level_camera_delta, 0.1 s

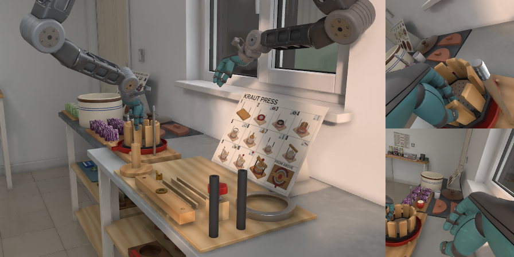R 99 154 1450, -45 89 5, -28 -20 94, 20, tips 15 29 124, 23 64 125, 6 64 126, -10 40 66. L -218 334 1490, -2 100 1, -10 1 -100, 7, tips 15 -35 124, 24 -57 125, 7 -58 125, -10 -43 56. Base. Camera 466, 0 22 97, 100 0 0

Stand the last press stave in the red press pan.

Rt500500500i500499500m500500500r500500500 L500505500500500500493t502486495i498507498m499507497r500500500 B500500500
